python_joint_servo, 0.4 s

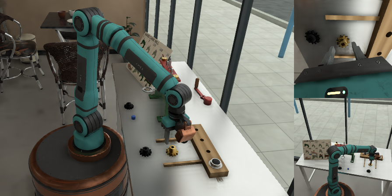R joints 47 1 114 0 65 27, 453 -421 74, 0 1 -100, 97 26 0, 54. Base. Camera 156 -1301 810, 16 85 -50, 99 -16 5
arm.servo_j([0.824, 0.022, 1.991, 0.008, 1.130, 0.479])
arm.gripper.move(0.054)
base.move(0.000, 0.000, 0.000)

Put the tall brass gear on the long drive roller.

arm.servo_j([0.830, 0.032, 1.994, 0.004, 1.112, 0.468])
